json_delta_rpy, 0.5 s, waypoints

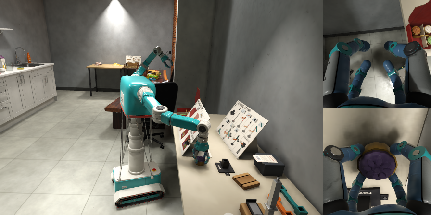R 228 -813 28, 1 0 -100, 91 42 1, 57, tips 0 -35 123, 35 0 123, 0 35 123, -35 0 123. L 432 291 437, 64 -30 -71, 16 -85 50, 35, tips 0 24 123, 24 0 123, 0 -24 123, -24 0 123. Base. Camera -332 -1709 700, 30 90 -32, 95 -31 3

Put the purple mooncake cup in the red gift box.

{"right": {"position": {"x": -0.4, "y": -0.6, "z": 20.6}, "grip": 0.30, "thumb": {"thumb_x": 0.0, "thumb_y": 20.7, "thumb_z": -7.3}, "index": {"index_x": -29.9, "index_y": 0.0, "index_z": -12.5}, "middle": {"middle_x": 0.0, "middle_y": -30.5, "middle_z": -12.6}, "ring": {"ring_x": 30.4, "ring_y": 0.0, "ring_z": -12.6}}, "left": {"position": {"x": 0.5, "y": 0.4, "z": 0.6}, "rotation": {"roll": 0.0, "pitch": -0.3, "yaw": 0.1}, "grip": 0.27, "thumb": {"thumb_x": 0.0, "thumb_y": -0.3, "thumb_z": 0.2}, "index": {"index_x": 0.3, "index_y": 0.0, "index_z": 0.1}, "middle": {"middle_x": 0.0, "middle_y": 0.1, "middle_z": 0.0}, "ring": {"ring_x": -0.3, "ring_y": 0.0, "ring_z": 0.1}}, "base": {"forward": 0.3, "left": 0.0, "turn_left": 0.0}}
